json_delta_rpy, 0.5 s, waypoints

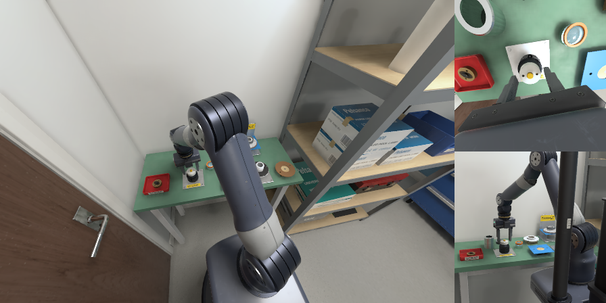R 503 180 82, 0 0 -100, 6 -100 0, 56. Base. Camera 18 132 692, 66 -19 -72, -28 -96 0

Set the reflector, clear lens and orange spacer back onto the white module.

{"arm": {"position": {"x": 6.1, "y": -13.5, "z": 19.4}, "rotation": {"roll": -0.1, "pitch": 0.0, "yaw": -20.3}, "grip": 0.54}, "base": {"forward": -0.1, "left": 0.3, "turn_left": 0.0}}
